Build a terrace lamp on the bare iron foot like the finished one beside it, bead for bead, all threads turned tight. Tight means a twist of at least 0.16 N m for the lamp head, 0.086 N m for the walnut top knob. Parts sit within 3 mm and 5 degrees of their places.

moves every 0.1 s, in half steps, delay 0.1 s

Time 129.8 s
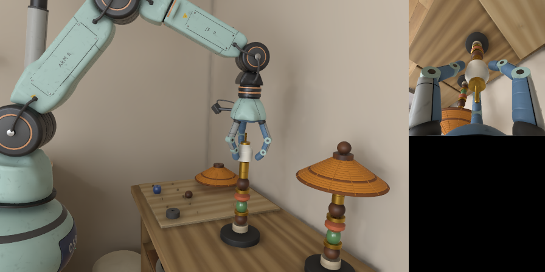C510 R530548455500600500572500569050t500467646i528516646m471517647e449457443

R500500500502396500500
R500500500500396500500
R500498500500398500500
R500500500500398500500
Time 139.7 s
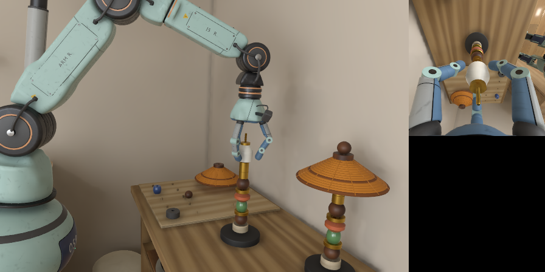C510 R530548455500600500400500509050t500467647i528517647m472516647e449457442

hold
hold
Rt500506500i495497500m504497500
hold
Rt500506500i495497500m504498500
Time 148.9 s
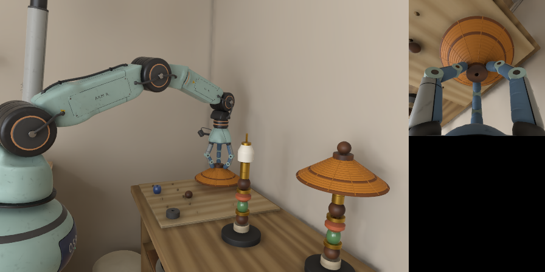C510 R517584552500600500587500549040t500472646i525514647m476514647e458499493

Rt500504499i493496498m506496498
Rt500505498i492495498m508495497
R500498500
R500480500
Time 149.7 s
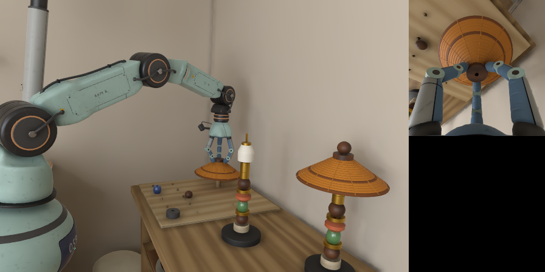C510 R518573549500600500589500546037t500473646i523513646m477513646e457490488

R510424421500522500500t500508497i488493495m512494495
R510428419498522502500t500509497i487493495m513493495
R510426417498522502500
R510428417498522500500
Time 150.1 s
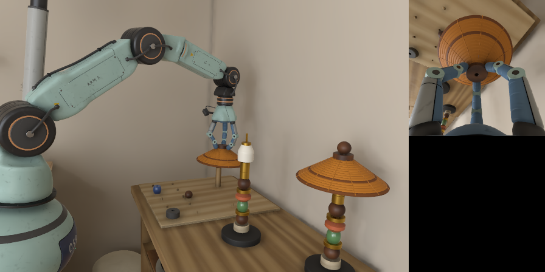C510 R520558534500600500594500533036t500474646i523513646m477513646e455478479

R510428415500522500500
R510428417500522500500
R510428417498522500500
R510428419498524500500
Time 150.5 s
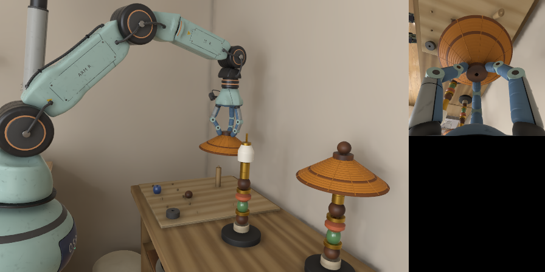C510 R522542515500600501599499517036t500474646i523513646m477513646e451466467

R510428417498524502500i487492494m514493494
R512426415498522502500
R512430417500520500500
R510438417500520500500
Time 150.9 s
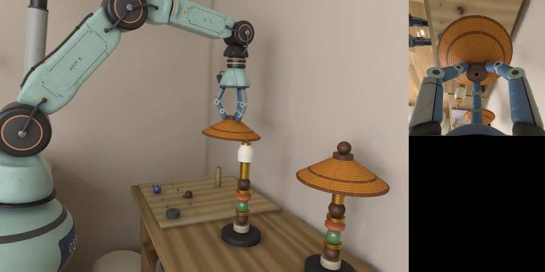C510 R525524495500600500600500498036t500474646i523513646m477513646e446458455

R512448413498518500500
R512472411
R512490409
R512500409
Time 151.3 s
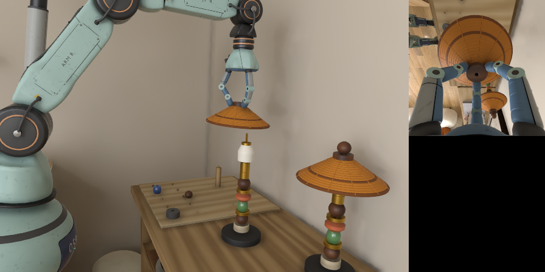C510 R527516478500600500599500488036t500474646i523513646m477513646e445456450

R512502413
R509502427500500500500
R506502447
R502500472
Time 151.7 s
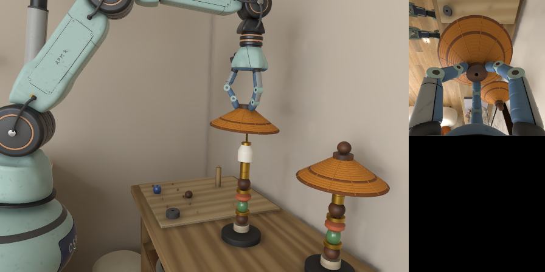C510 R529516459500600501599500488036t500474646i523513646m477513646e444454443

R501500492
R500500500
hold
hold
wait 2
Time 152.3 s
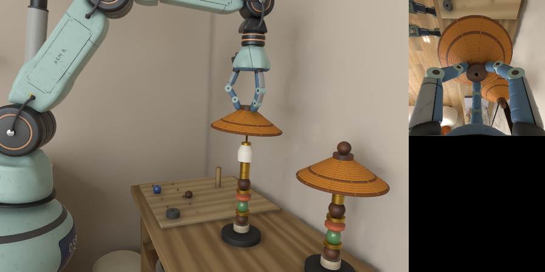C510 R530516456500600500599500488036t500474646i523513646m477513646e444454442

R500524502500500496500
R500548502500500494500
R498558500498500494500
R500556500498500494500
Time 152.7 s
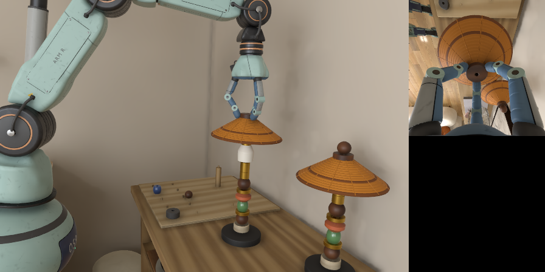C510 R530524456503600499599497488036t500474646i523513646m477513646e443453442

R500542500500500496500
R500528500
R498522500
R500522500
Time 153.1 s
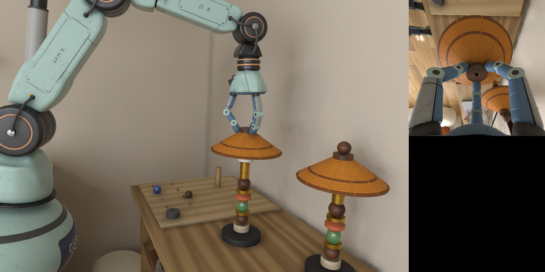C510 R530532456505600499599495488036t500474646i523513646m477513646e443453442

R500526500
R500526500
R500516500
hold
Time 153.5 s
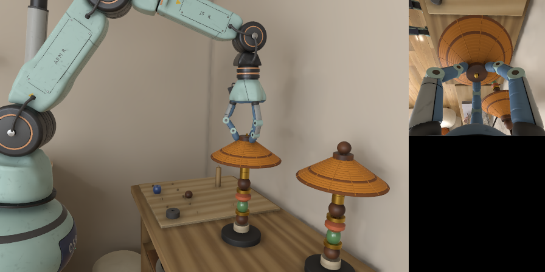C510 R530537456505600499599495488036t500474646i523513646m477513646e444454442

R500500500
hold
Rt500507498i490494496m510494496
Rt500502500i496498499m504498499
Rt500499500i501501500m499501500
Rt500497500i503502500m497502500
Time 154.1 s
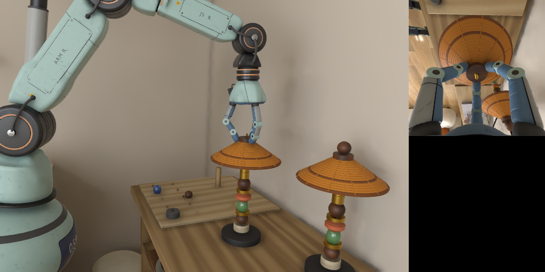C510 R530537456505600499599495488037t500473647i523513646m477513646e444454442

Rt500497500i503502500m497502500
Rt500497500
Ri502501500m498501500
Rm499501500
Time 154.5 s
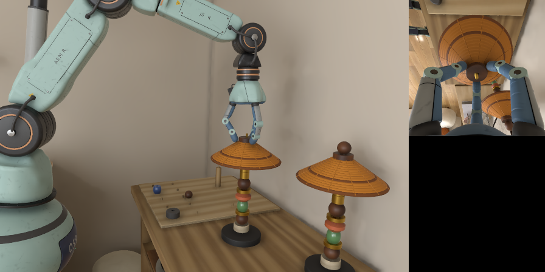C510 R530537456505600499599495488045t500469647i526515647m473515647e444454442

R500496500i501501500m499501500
R500474500
R496452506
R478452534500490500500
R460464563500478500500
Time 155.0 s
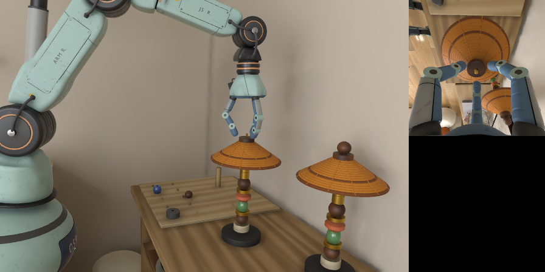C510 R530531456505600499599495488046t500469647i527516647m473515647e442453442

R448482582498472502500
R442498592498468502500
R444516590500466502500
R446530588500466502500
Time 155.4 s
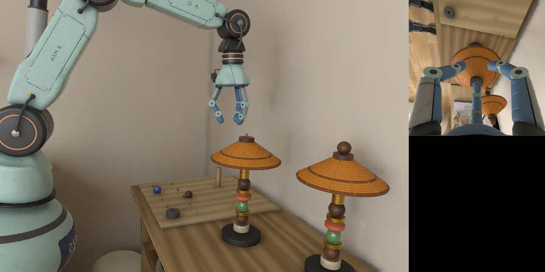C510 R518527476505600499599495511046t500469647i527516647m473516647e434449447

R452546580500466502500
R455562573502466502500
R458574563502466504500
R466582555500468502500
